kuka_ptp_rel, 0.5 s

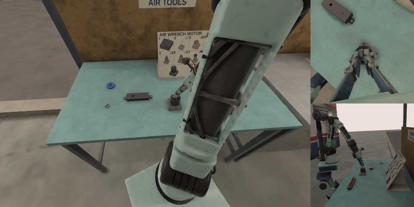R joints 43 12 -6 127 40 44 70, 371 -213 119, 37 22 -90, 51 -86 0, 11. Torso joints 344. Camera -11 102 624, 57 -27 -78, -43 -90 0

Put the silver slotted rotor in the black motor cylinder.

PTP_REL {A1 1.99, A2 1.01, A3 2.12, A4 0.28, A5 0.43, A6 -1.23, A7 -0.83}
GRIP(0.3)
